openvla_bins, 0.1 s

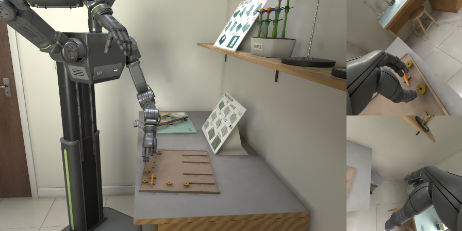R -182 -211 900, -3 95 30, 87 18 -46, 81, tips 13 -10 103, 18 89 104, 3 90 105, -11 90 102, -24 88 86. L -123 195 1264, -3 95 31, 0 -31 95, 38, tips 13 -14 105, 20 -65 106, 5 -65 105, -8 -34 55, -18 -33 50. Base. Camera 657, 3 -95 -30

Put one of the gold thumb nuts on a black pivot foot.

128 128 128 128 128 128 255 128 128 128 128 128 128 128 128 128 128 128 128 128 128 128 128 129 128 128 129 128 120 128 128 128 128 128 128 128 128 128 128 128 128 128 128 128 128 128 128
